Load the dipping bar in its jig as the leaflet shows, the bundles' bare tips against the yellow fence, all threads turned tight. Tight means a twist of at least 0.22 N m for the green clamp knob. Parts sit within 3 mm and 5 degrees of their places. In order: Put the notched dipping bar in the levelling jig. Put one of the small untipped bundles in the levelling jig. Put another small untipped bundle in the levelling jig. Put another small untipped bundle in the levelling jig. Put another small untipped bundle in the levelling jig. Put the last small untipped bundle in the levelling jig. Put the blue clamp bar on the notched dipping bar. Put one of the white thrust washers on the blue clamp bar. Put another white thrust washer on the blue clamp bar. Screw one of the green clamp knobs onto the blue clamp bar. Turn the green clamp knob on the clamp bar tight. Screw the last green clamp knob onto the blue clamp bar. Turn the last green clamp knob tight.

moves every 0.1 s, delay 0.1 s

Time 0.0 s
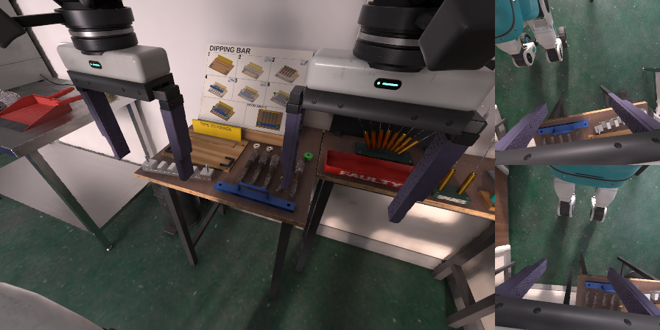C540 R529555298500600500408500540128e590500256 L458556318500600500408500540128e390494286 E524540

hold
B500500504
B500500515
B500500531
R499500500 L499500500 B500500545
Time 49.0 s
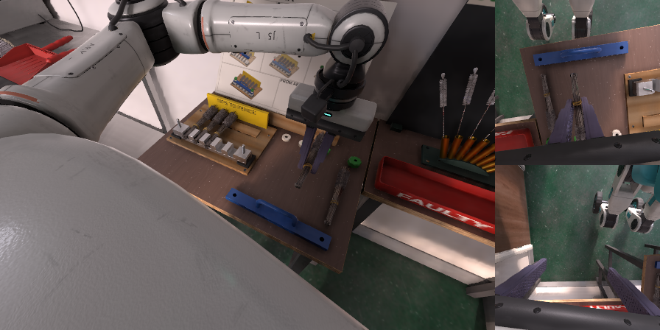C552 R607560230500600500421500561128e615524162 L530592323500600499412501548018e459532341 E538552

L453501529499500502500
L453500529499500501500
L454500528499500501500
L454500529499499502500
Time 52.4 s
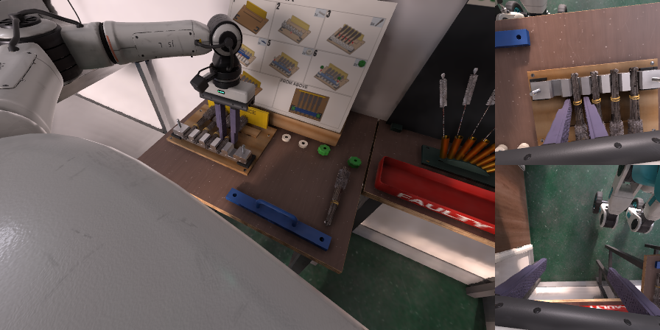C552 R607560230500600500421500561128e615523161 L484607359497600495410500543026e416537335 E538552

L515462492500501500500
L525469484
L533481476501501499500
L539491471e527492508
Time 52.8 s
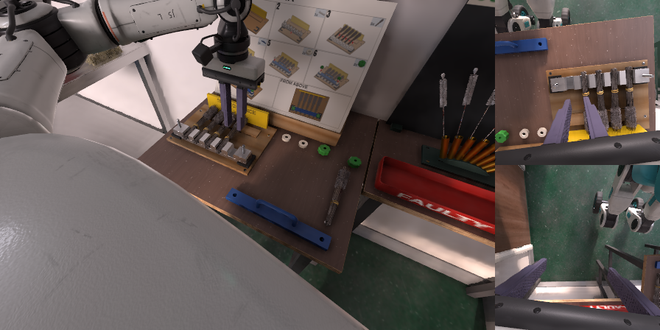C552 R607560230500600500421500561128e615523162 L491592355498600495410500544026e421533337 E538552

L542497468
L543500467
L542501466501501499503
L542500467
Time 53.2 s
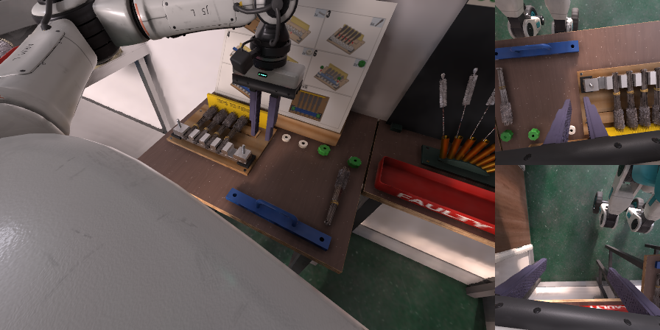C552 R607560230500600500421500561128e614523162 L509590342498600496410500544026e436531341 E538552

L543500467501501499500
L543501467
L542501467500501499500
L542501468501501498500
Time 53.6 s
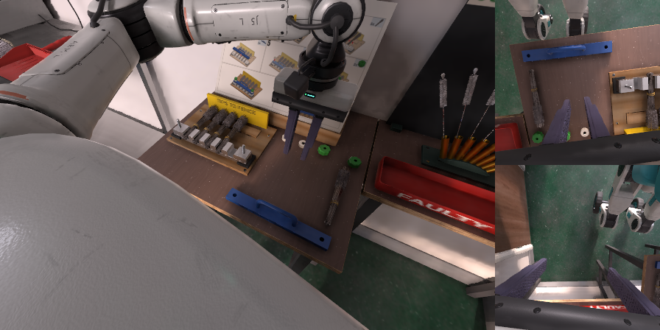C552 R607560230500600500421500561128e614523162 L528590327498600498411499545029e455530341 E538552

L542504468
L536513472
L528523478501501499500e529506490
L517526487
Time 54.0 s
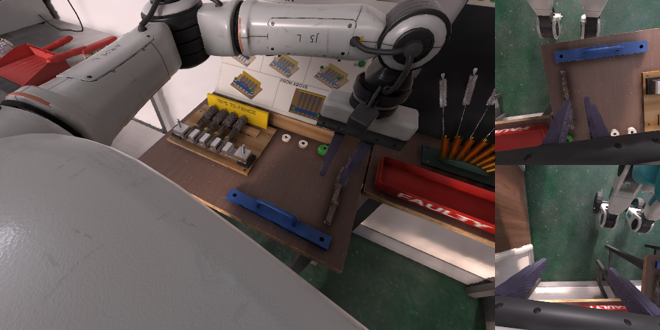C552 R607560230500600500421500561128e614523162 L545592314499600499411500546029e474531337 E538552

L508523494
L502514499
hold
hold
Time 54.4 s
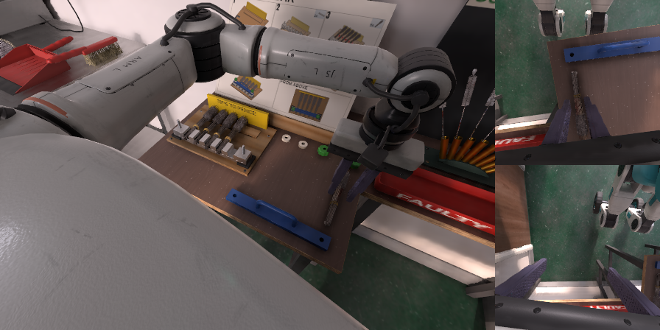C552 R607561230500600500421500561128e614524161 L550602310500600500412500547029e479535335 E538552

L500500500
L500501500
L500507500
L500514500500499500500
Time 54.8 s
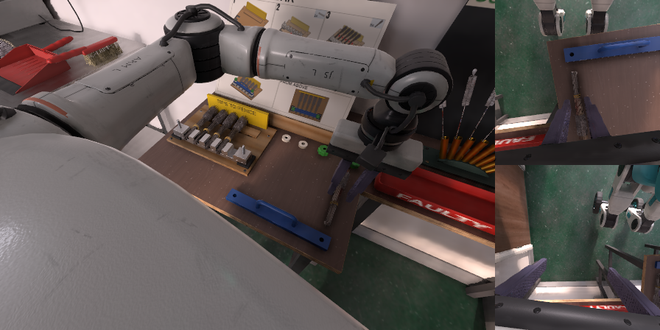C552 R607561230500600500421500561128e614524161 L550603310500600500412500547029e479535335 E538552

L500519500
L500520499
L500517500
L500512500
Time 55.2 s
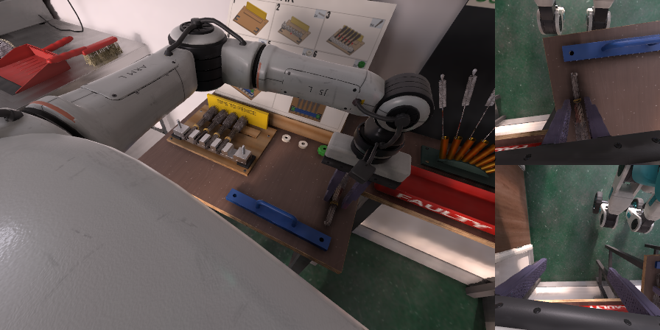C552 R607561230500600500421500561128e614524161 L550611310500600500411500546029e479539335 E538552

L499507500
hold
hold
L501500500500500500471
hold
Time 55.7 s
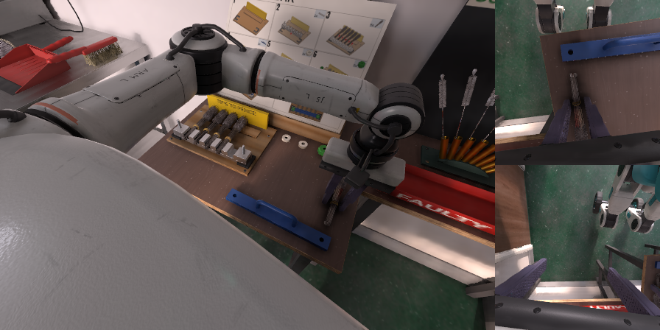C552 R607561230500600500421500561128e614524161 L550613310500600500411500546029e479541335 E538552

L500500500
hold
hold
hold
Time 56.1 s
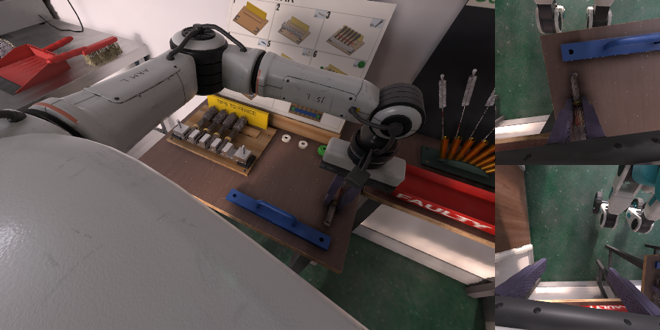C552 R607561230500600500421500561128e614524161 L550613310500600500411500546018e479541335 E538552

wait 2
L500487500
L499474501
L495462503
L490458506
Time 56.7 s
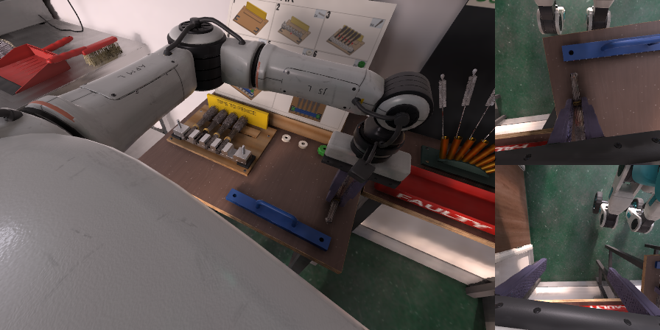C552 R607561230500600500421500561128e614524161 L550608310500600500411500546018e479538335 E538552

L478466513499500501500
L466479522
L458490527498500501500
L454497529
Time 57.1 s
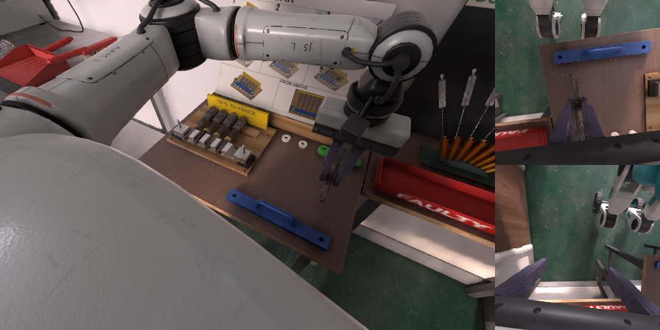C552 R607561230500600500421500561128e614524161 L541594316500600499411501546018e469531339 E538552

L453500529499501502500
L454500529
L454500529499500501500
L453500530499500501500
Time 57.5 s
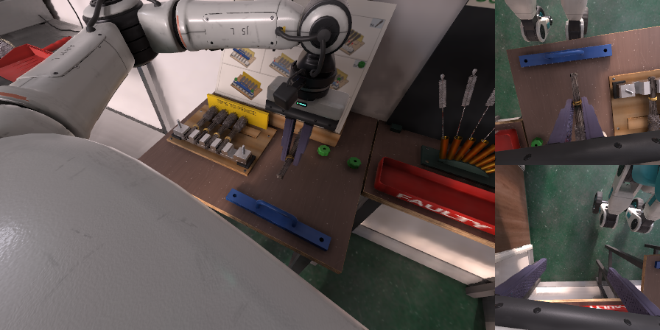C552 R607561230500600500421500561128e614524161 L520593328499600498412500547018e447532342 E538552

L453500530499500501500
L455500530499500502500e460498491
L460500530
L467501530
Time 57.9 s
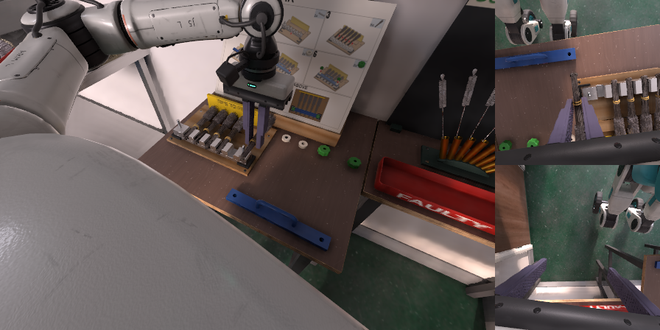C552 R607561230500600500421500561128e615524161 L500593341498600496412501547018e427533339 E538552

L483507526
L498515519
L504521510
L503522504
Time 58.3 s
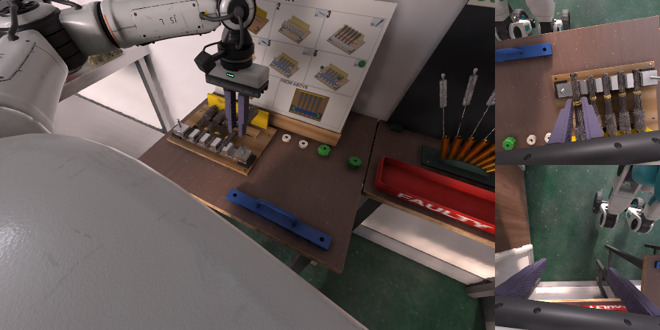C552 R607560230500600500421500561128e615524161 L492596352497600495412500547018e421534337 E538552

L501515501
L500505500
hold
hold
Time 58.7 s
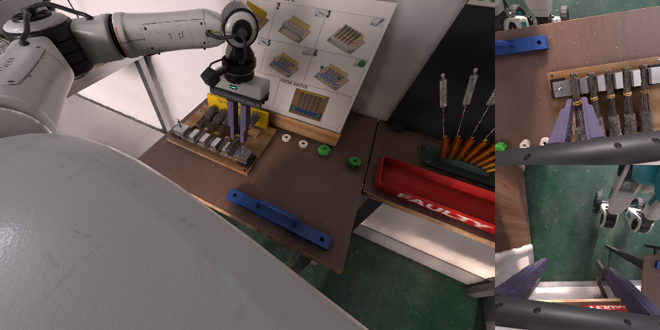C552 R607560230500600500421500561128e614524161 L492602353497600496412500547018e421536337 E538552

L501506500499499500500
L501513500499497500500
L501515500
L501513501
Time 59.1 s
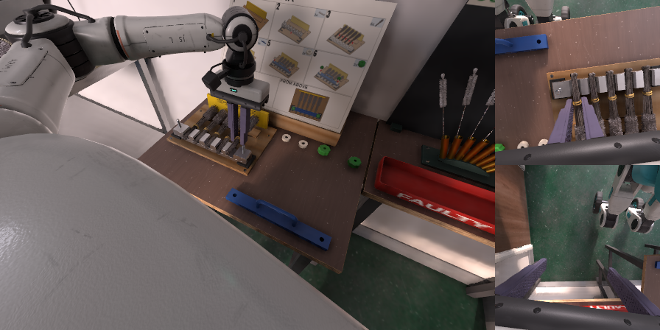C552 R607561230500600500421500561128e614524162 L492605353497600494411500545018e422537337 E538552

L501508502
L501504503
L501502502
L501501501500500500510
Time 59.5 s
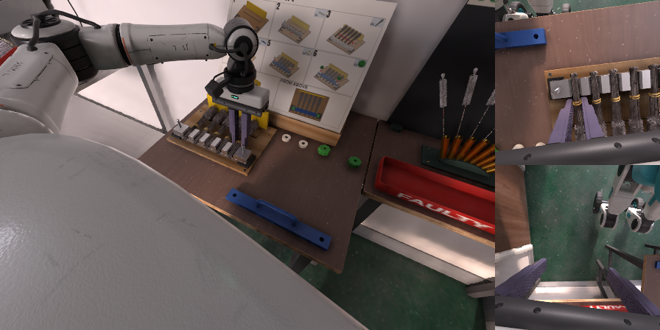C552 R607560230500600500421500561128e615523162 L493609354497600495411500545018e422538337 E538552

L500500500500500500508
hold
hold
hold
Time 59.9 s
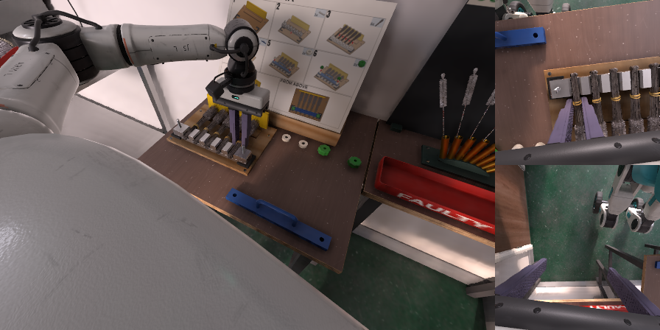C552 R607560230500600500421500561128e614524162 L493609354497600495411500545025e422538337 E538552

hold
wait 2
L500489501
L501477500500499500500
L503468497500492500500
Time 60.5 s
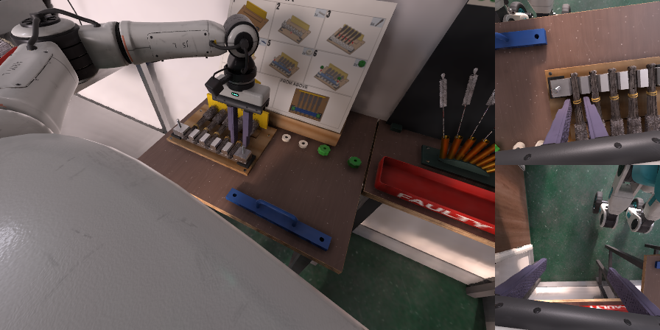C552 R607560230500600500421500561128e614524161 L493606354498600495410500544026e422538337 E538552

L505464491500485500504
Re500500500 L509469482501479500500e502487501
L512478473501475500506e504489501
L513488466501472500500e504492501
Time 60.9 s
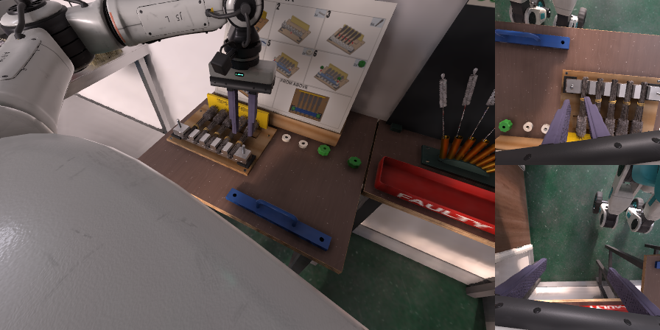C552 R607561230500600500421500561128e615524162 L496592349499600496402500521032e423533337 E538552

L514495462500471500503e507495502
L515499461500471500500e511497503
L516500460500471500503e516497504
L515500460501471500500e518497504
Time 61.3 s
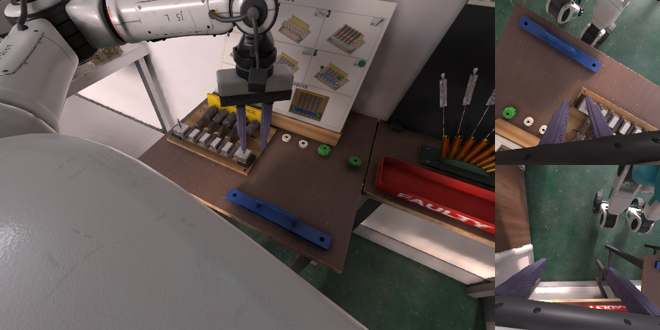C552 R607560230500600500421500561128e615523162 L502589332501600497403500478038e426530338 E538552

L515500461501470500503e520498505
L514500461500470500500e526497504
L514501460500470500503e530494503
L514505460500471501500
